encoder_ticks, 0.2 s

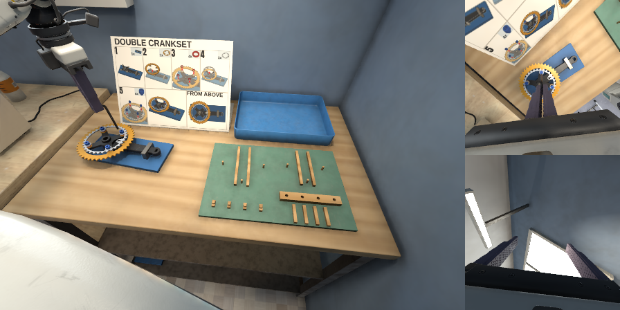R joints 167 -6 147 9 88 57 -125, 385 -15 1883, 63 71 32, 44 2 -90, 128. L joints 88 75 -73 73 -95 105 -21, 440 568 1032, 0 0 -100, -31 -95 0, 5. Torso joints 391. Base. Head 22 48. Camera 143 30 1359, 62 26 -74, 38 -92 0
3950,1975,3725,2146,3053,2700,629,128,3054,2896,1215,2874,965,3238,1814,5,391,0,0,2048,2303,2593

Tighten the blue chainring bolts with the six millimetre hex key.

3950,1975,3725,2146,3053,2700,629,128,3046,2897,1214,2880,965,3225,1818,1,391,0,0,2048,2303,2593
